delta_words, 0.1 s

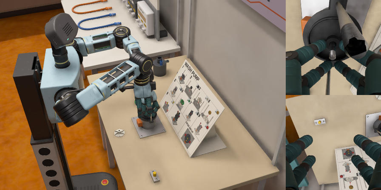R -36 925 1074, 0 100 0, -14 0 99, 60, tips 19 -38 131, 19 38 131, -19 38 131, -19 -38 131. L -15 1179 1328, 6 99 -12, 91 0 42, 17, tips 19 16 131, 19 -17 131, -19 -9 130, -19 9 130. Base. Camera 1277, -3 62 78, 100 4 0

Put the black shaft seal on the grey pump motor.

R right 0 open 1t500500500i500501500m500501500r500499500 L down 1 tipaway 0 open 7t500504500i500496500m500495500r500505500 B500500500
